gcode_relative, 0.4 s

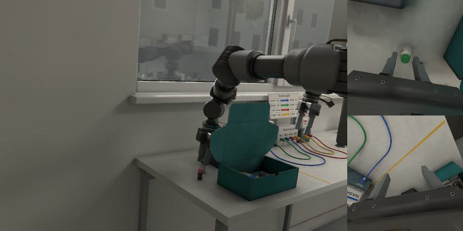R 490 -280 982, 8 13 -99, -86 52 0, 75. L 635 154 853, 3 13 -99, -98 22 0, 38. Base. Camera -233 972 1248, 79 -59 -18, -59 -80 7

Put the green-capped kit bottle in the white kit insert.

T2 G91 G1 X0.4 Y0.4 Z-0.6 A0.0 B0.0 C0.0 S17.5
